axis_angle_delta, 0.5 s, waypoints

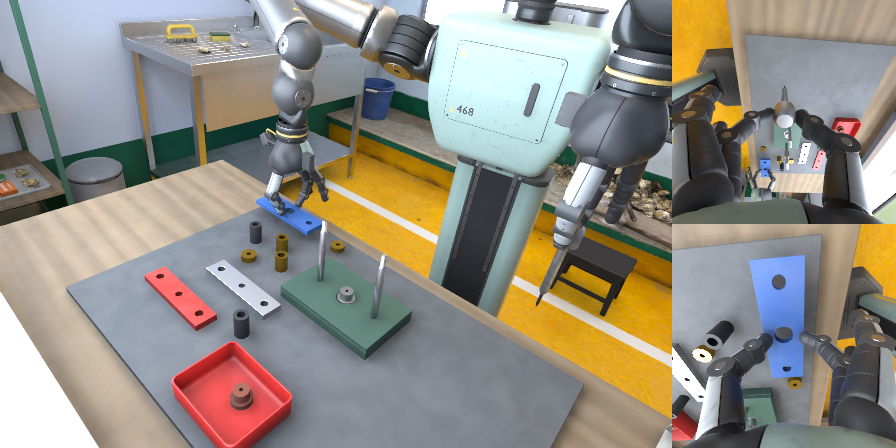R 393 -290 65, 0 0 -100, -99 12 0, 30, tips 0 -22 145, 23 79 145, 0 26 147, -23 82 143. L 518 212 296, 1 0 -100, 99 -13 1, 20, tips 0 21 145, 23 -78 145, 0 -17 146, -23 -78 145. Base. Camera 998 221 532, -71 -46 -54, -59 81 8

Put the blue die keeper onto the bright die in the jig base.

right position: 1.6 2.8 8.0; rotation: -0.40 -0.60 -0.70 0.3; gripper: 1.5; thumb: 0.0 3.3 -1.7; index: 0.0 -0.1 0.1; middle: 0.0 -4.7 -2.8; ring: 0.0 -0.4 0.2
left position: 0.0 0.0 0.0; gripper: 0.6; thumb: 0.0 -1.2 -0.4; index: 0.0 -0.1 0.0; middle: 0.0 2.0 -0.9; ring: 0.0 -0.1 0.0
base: 0.0 0.0 0.0
